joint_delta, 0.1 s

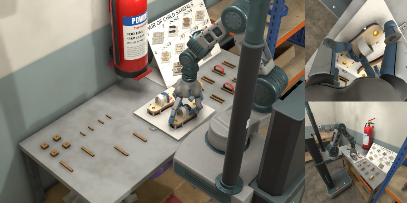R joints 101 -107 23 127 0 29 6, 341 -131 58, 2 -1 -100, 100 -1 2, 36, tips 0 -28 156, 97 0 156, 0 27 157, -98 0 156. Torso joints 592. Base. Camera -504 1022 1263, 52 -58 -63, -74 -67 0

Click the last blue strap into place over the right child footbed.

R496504524499500478500485t500531483i500500500m500452464r500500500 B500500500
